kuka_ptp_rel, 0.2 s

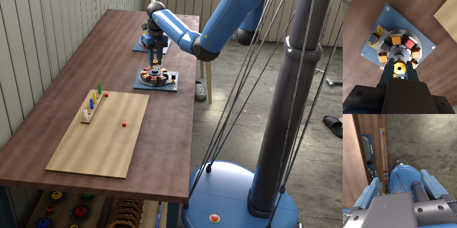R joints 71 -8 121 0 -114 0, 178 -494 107, 0 0 -100, -94 -33 0, 94. L joints -42 23 80 0 -103 167, 444 -115 96, 0 0 -100, 82 58 0, 27. Torso joints 718. Base. Camera 111 1288 783, 14 -82 -55, -98 -21 5

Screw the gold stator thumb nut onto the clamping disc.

R: PTP_REL {A1 0.04, A2 0.07, A3 -0.12, A4 0.01, A5 0.02, A6 -0.04}
L: PTP_REL {A1 -0.19, A2 0.13, A3 -0.30, A4 -0.03, A5 0.15, A6 0.18}
L: GRIP(0.0)
